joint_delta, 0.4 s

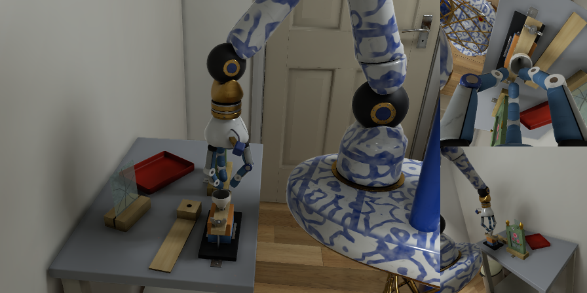R joints -12 10 24 130 -4 41 30, 330 194 140, -1 3 -100, 99 15 -1, 18, tips 0 -17 147, 15 9 147, -15 9 147. Torso joints 526. Base. Camera 29 888 608, 37 -81 -46, -91 -41 0

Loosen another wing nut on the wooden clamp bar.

R481490421518565482889499t500500500i500500500m500500500 B500500500
